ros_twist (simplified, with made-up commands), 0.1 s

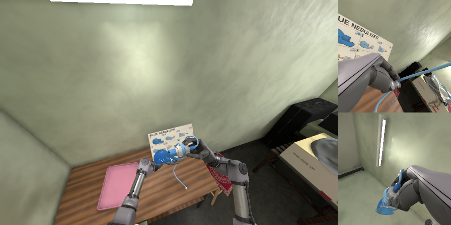R 518 -44 598, -46 82 35, 87 35 34, 27, tips 13 29 124, 23 71 125, 5 72 126, -12 43 56, -28 40 51. L 629 -1 276, -4 -98 -21, -100 2 8, 0, tips 15 -37 125, 21 -53 126, 5 -51 127, -11 -47 122, -28 -49 109. Base. Head 6 40. Camera 245 9 1028, 76 8 -64, 10 -99 0

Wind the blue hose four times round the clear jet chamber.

right_twist: {linear: {x: 0.230, y: 0.081, z: 0.047}, angular: {x: 0.10, y: -0.40, z: -0.80}}
right_gripper: {position: 0.013}
right_thumb: {thumb_x: 0.000, thumb_y: 0.000, thumb_z: 0.000}
right_index: {index_x: 0.000, index_y: 0.000, index_z: 0.000}
right_middle: {middle_x: 0.000, middle_y: 0.000, middle_z: 0.000}
right_ring: {ring_x: 0.000, ring_y: 0.000, ring_z: 0.000}
right_little: {little_x: 0.000, little_y: 0.000, little_z: 0.000}
left_twist: {linear: {x: -0.001, y: -0.027, z: 0.020}, angular: {x: -0.32, y: 0.36, z: 0.15}}
left_gripper: {position: 0.000}
left_thumb: {thumb_x: 0.000, thumb_y: 0.000, thumb_z: 0.000}
left_index: {index_x: 0.000, index_y: 0.000, index_z: 0.000}
left_middle: {middle_x: 0.000, middle_y: 0.000, middle_z: 0.000}
left_ring: {ring_x: 0.000, ring_y: 0.000, ring_z: 0.000}
left_little: {little_x: 0.000, little_y: 0.000, little_z: 0.000}
cmd_vel: {linear: {x: 0.000, y: 0.000}, angular: {z: 0.00}}
head: {pan: 0.00, tilt: 0.00}
